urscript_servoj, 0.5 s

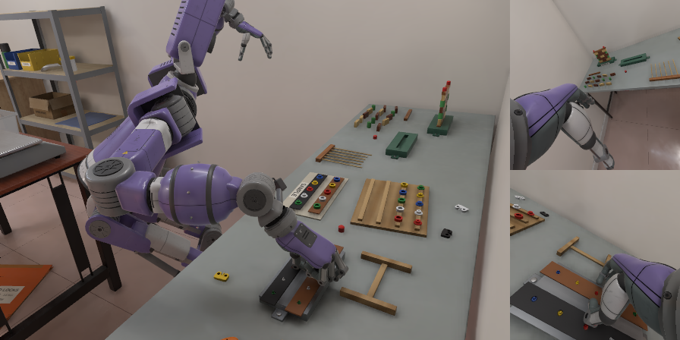R joints 145 116 -108 101 72 -54 31, 374 -609 16, 10 12 -99, 79 -62 0, 19, tips 17 23 106, 17 71 108, 6 44 73, -10 40 65. L joints 52 100 31 118 103 -94 33, 391 349 309, 0 0 -100, -100 0 0, 96, tips 15 12 123, 21 -106 124, 4 -106 125, -13 -107 122. Torso joints 265. Camera 202 -1178 541, 9 90 -43, 99 -13 -6
servoj([2.5237, 2.0257, -1.8837, 1.7702, 1.2584, -0.9348, 0.5415]) # right
rq_move(204) # right
set_thumb([0.017, 0.023, 0.106]) # right
set_index([0.017, 0.071, 0.108]) # right
set_middle([0.006, 0.044, 0.073]) # right
set_ring([-0.010, 0.040, 0.065]) # right
servoj([0.9128, 1.7535, 0.5429, 2.0586, 1.8026, -1.6406, 0.5767]) # left
rq_move(0) # left
set_thumb([0.015, 0.012, 0.123]) # left
set_index([0.021, -0.106, 0.124]) # left
set_middle([0.004, -0.106, 0.125]) # left
set_ring([-0.013, -0.107, 0.122]) # left
set_torso([0.265])

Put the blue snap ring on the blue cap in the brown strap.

servoj([2.5380, 1.9766, -1.8196, 1.8076, 1.2500, -1.0274, 0.5789]) # right
rq_move(218) # right
set_thumb([0.017, 0.027, 0.106]) # right
set_index([0.017, 0.067, 0.107]) # right
set_middle([0.006, 0.043, 0.073]) # right
servoj([0.9126, 1.7565, 0.5440, 2.0561, 1.8048, -1.6399, 0.5757]) # left
